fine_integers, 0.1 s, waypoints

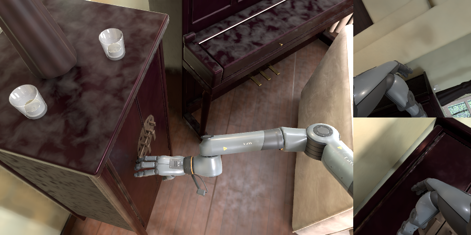R 710 -275 816, 63 13 -77, 74 19 64, 96, tips 17 -13 122, 29 106 123, 6 107 125, -18 106 121. L 534 63 1152, 57 -80 16, -82 -55 16, 96, tips 17 13 122, 29 -106 124, 6 -107 125, -18 -107 121. Camera 523 1 1735, 15 -50 -86, -96 -27 -2
70995,-27508,81632,16012,20492,7186,9600,1689,-1274,12192,2907,10608,12343,560,10702,12461,-1789,10600,12135,53360,6331,115218,15107,-6255,16333,9600,1684,1261,12196,2905,-10594,12350,560,-10686,12460,-1800,-10704,12098

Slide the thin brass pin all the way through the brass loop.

71000,-32347,81585,16244,20362,7186,9600,1682,-1267,12195,2922,10651,12289,560,10697,12462,-1797,10676,12109,53398,6168,115212,15129,-6249,16344,9600,1683,1261,12196,2905,-10594,12350,560,-10686,12460,-1799,-10704,12098
